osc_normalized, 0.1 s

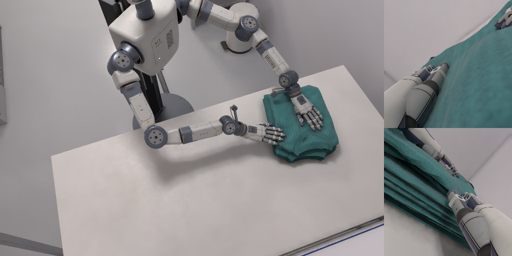R 699 -40 12, 35 19 -92, 80 44 40, 32, tips 56 104 74, 27 145 94, 4 156 99, -18 147 95, -40 123 85. L 818 139 15, 36 -18 -92, -82 42 -40, 32, tips 55 -104 74, 27 -145 95, 4 -157 98, -18 -147 95, -40 -124 84. Base. Camera 810 -722 1333, -29 37 -89, 83 56 -4

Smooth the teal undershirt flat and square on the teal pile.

[0.000, -0.001, -0.012, 0.000, 0.000, 0.000, 0.65, 0.000, 0.000, 0.000, 0.000, 0.000, 0.000, 0.001, -0.006, 0.006, 0.000, 0.000, 0.000, 0.000, 0.000, 0.000, 0.000, 0.000, -0.011, 0.000, 0.000, 0.000, 0.65, 0.000, 0.000, 0.000, 0.000, 0.000, 0.000, 0.000, 0.000, 0.000, 0.000, 0.000, 0.000, 0.000, 0.000, 0.000, 0.000, 0.000, 0.000]
